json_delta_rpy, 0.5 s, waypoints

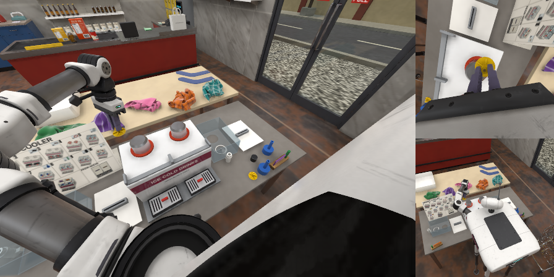R 785 72 352, -9 19 -98, 85 52 2, 14. Base. Camera 238 -40 742, 58 -34 -74, -51 -86 0

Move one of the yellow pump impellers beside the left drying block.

{"arm": {"position": {"x": -134.3, "y": 144.6, "z": -74.0}, "rotation": {"roll": 0.1, "pitch": 0.5, "yaw": 1.4}, "grip": 0.00}, "base": {"forward": -0.1, "left": 0.0, "turn_left": 0.0}}
